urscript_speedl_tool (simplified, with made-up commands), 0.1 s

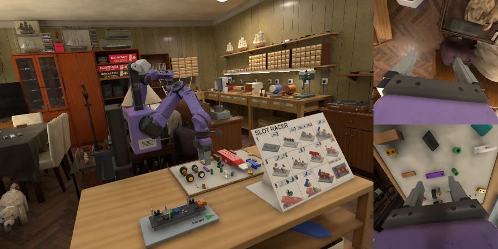R 51 429 948, 0 100 -1, 36 -1 -93, 61. L -156 204 1832, 0 100 0, -40 0 92, 94. Base. Camera 492, -2 24 97, 100 9 0

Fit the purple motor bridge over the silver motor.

right: speedl(in_tool([0.000, 0.000, 0.000, 0.00, 0.00, 0.00]), a=5)
right: rq_move(88)
left: speedl(in_tool([0.000, 0.000, 0.000, 0.00, 0.00, 0.00]), a=5)
left: rq_move(0)
set_base([0.000, 0.000, 0.00])
